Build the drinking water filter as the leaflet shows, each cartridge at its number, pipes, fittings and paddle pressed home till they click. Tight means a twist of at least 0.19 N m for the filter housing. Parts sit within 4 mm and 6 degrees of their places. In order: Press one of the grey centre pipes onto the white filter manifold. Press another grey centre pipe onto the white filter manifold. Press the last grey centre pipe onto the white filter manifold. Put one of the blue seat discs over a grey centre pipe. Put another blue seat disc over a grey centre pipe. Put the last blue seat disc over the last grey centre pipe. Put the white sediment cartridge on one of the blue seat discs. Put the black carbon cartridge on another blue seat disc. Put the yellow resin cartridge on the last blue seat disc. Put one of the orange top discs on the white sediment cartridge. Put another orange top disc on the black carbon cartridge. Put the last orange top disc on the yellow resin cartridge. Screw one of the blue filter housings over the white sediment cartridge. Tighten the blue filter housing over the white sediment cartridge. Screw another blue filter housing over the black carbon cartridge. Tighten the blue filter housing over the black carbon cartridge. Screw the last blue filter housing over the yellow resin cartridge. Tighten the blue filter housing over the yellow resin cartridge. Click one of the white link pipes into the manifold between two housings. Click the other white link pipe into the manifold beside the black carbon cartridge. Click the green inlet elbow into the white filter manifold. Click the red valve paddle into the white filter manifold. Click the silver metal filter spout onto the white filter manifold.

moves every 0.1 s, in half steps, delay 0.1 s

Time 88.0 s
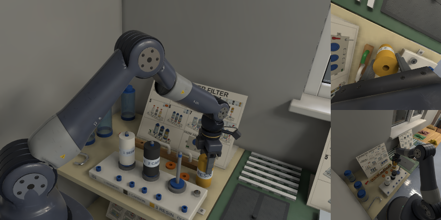C527 R543654443500600500518500402055e484545406

R498402499
R500388500
R498384499500500500490
R491382493500500500490
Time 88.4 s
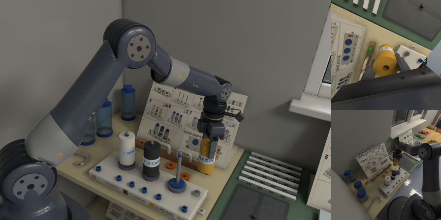C527 R543633443500600500518500402054e476536402

R477386484500500500490
R449402468
R421424451
R406456444
